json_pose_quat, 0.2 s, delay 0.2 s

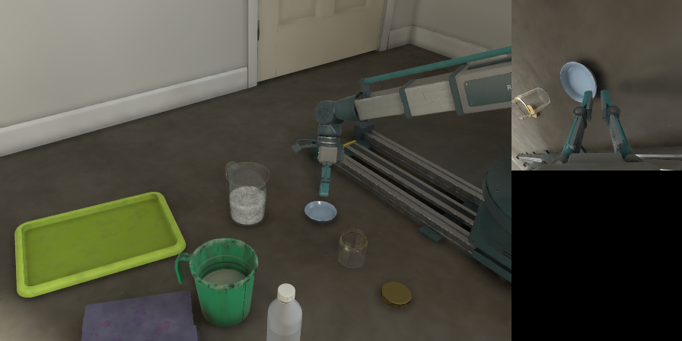R 581 -203 48, -1 43 -90, 3 -90 -43, 14. Base. Camera 618 929 869, 12 -82 -56, -99 -15 1
{"arm": {"position": [0.581, -0.203, 0.048], "rotation": [0.223, -0.975, -0.014, 0.001], "gripper": 0.014}, "base": [0.000, 0.000, 0.000]}

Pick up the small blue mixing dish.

{"arm": {"position": [0.582, -0.191, 0.022], "rotation": [0.222, -0.975, -0.014, 0.000]}}
